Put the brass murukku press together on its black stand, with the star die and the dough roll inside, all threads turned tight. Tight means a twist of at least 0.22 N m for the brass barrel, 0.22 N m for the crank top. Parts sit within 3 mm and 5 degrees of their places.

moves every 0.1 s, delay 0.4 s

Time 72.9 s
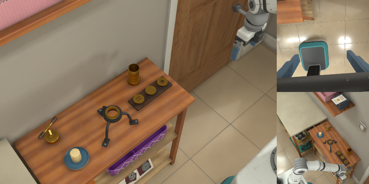C554 R603726467500600500576500565110e625617392

hold
B502500502
B509500506
B517500514
B525501523
B533501532
R499500500 B540502539
B544502544
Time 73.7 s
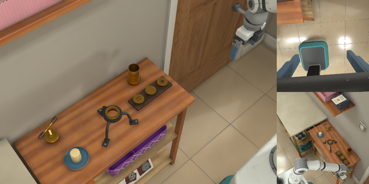C554 R600725469500600500576500565110e623617394

B548503547
B549503549
B549504548
B546504546
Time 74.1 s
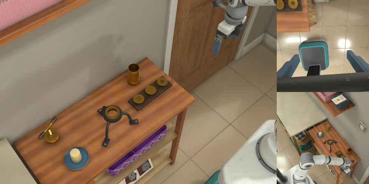C554 R581726477500600500571500571110e609617404

B543505542
B537506533
B529506522
B520507509
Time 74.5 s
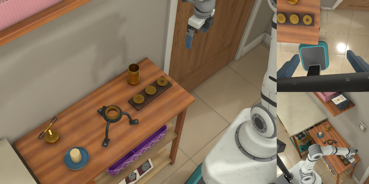C554 R554726485500600500562500578110e590617415

R502499500 B511509497
hold
R502499499
hold
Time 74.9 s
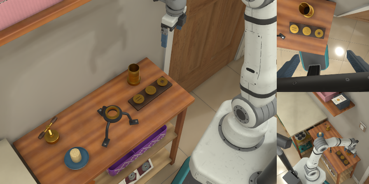C554 R534726487500600500555500584110e576617421

hold
hold
R499513499500500500492 B500500500
R498527497500500500479
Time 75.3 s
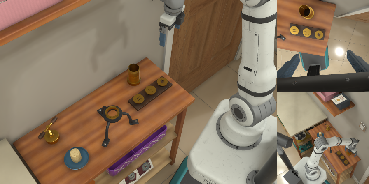C554 R534726488500600500555500584110e576617421

R498541495
R496550495500500500474
R496555494
R497555494500500500480
